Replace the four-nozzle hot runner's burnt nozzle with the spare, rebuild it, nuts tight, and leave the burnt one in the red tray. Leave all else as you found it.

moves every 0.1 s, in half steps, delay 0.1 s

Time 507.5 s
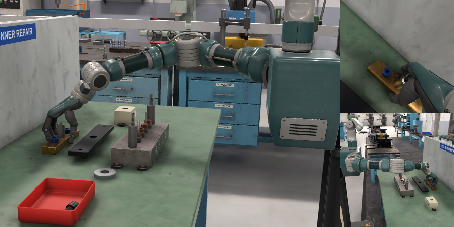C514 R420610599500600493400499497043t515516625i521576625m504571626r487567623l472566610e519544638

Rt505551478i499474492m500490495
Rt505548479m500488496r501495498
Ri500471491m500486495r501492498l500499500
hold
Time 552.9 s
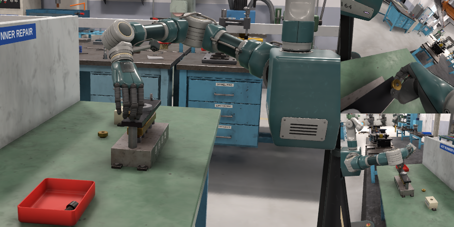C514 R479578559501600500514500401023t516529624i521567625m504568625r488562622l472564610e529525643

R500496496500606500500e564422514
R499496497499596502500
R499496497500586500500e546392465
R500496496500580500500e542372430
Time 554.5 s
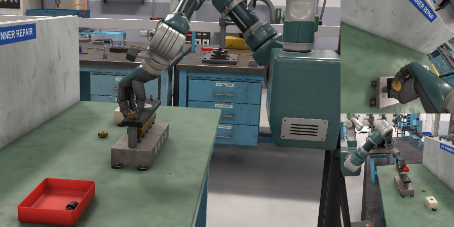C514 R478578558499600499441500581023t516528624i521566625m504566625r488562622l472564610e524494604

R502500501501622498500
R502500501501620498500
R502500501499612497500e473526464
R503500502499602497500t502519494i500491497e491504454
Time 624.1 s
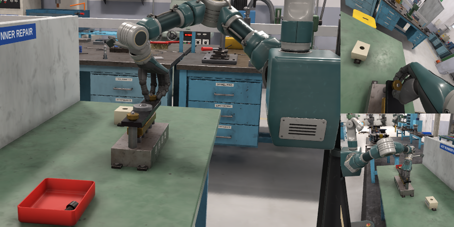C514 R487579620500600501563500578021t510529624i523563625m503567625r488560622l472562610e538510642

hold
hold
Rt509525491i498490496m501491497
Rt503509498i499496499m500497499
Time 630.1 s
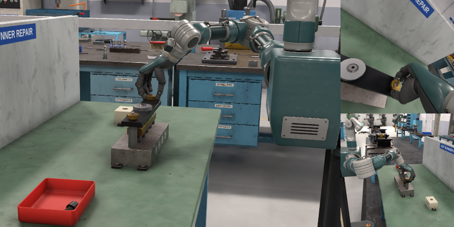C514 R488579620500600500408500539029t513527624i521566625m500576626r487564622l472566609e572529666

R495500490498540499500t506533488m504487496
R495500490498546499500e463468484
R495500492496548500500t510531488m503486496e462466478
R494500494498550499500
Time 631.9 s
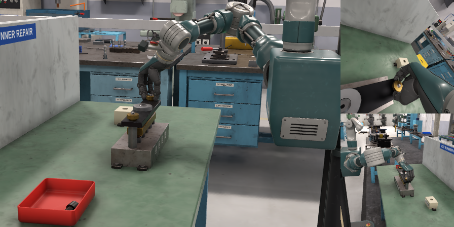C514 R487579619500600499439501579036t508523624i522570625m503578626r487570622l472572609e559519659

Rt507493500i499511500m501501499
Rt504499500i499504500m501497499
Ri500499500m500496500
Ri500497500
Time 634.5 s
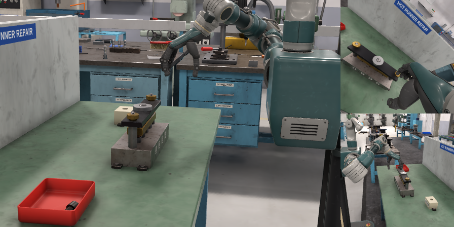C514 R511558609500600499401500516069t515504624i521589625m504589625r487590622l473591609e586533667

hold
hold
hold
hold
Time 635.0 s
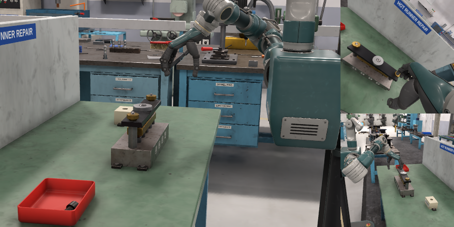C514 R511558609500600499401500516069t515504624i521589625m504589625r487590622l473591609e586533667

done
